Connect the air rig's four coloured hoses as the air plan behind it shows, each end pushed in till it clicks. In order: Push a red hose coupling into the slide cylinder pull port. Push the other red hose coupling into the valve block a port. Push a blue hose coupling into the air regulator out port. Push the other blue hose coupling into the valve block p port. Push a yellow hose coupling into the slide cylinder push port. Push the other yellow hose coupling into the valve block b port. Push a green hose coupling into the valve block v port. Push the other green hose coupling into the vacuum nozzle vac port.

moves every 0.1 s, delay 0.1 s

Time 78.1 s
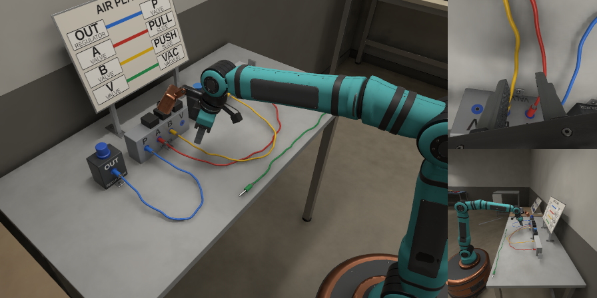C544 R480684457470595505485500401033

R536504472500475500500
R536504472499475500500
R536504472499476500500
R537504472499476500500
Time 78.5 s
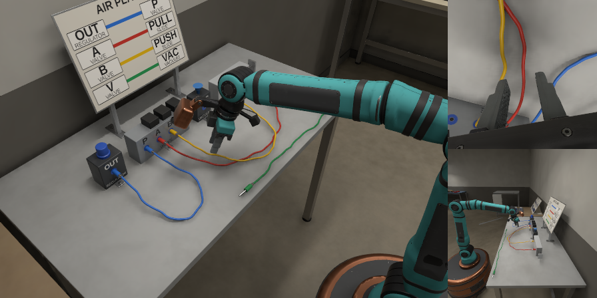C544 R493685448469595496516501401033

R536504472499476500500
R536505472500475500500
R536505472500475499500
R536504473500476499500
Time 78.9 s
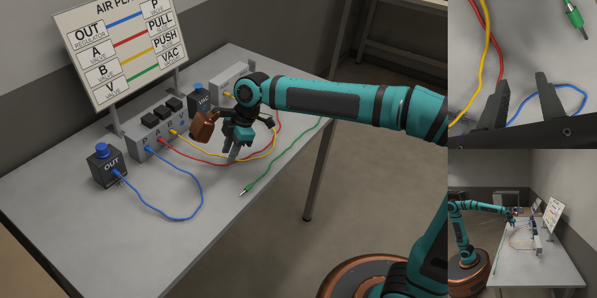C544 R504687439472595488542501409033

R536504473499476499500
R535504474499477500500
R532504475499478500500
R523502482499485500500
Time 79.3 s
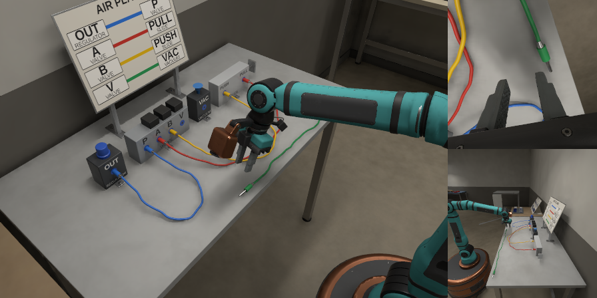C544 R514689431476595481562500421033

hold
hold
R502500499
hold
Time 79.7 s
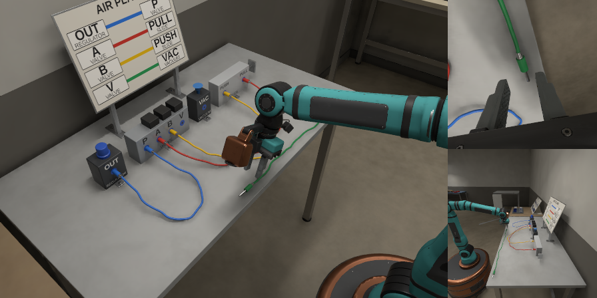C544 R519689427478595478571500430033

hold
R499511498500498500500
R497523496500496500500
R496531494500495500500
